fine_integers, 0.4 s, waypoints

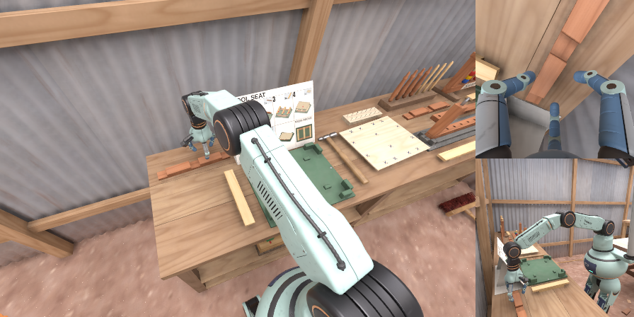R 666 110 856, 0 0 -100, 100 3 0, 70, tips 0 -43 147, 37 21 147, -37 21 147. Base. Head -21 51. Camera 40 183 1559, 58 -22 -78, -35 -94 0
66557,10954,85614,21828,22560,-50,6951,0,-4308,14674,3703,2111,14657,-3697,2108,14658,0,0,0,-3603,8972

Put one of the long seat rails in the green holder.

66442,11358,79680,21829,22565,-62,6941,0,-4295,14711,3735,2121,14661,-3731,2120,14663,-16,-20,0,-3603,8972
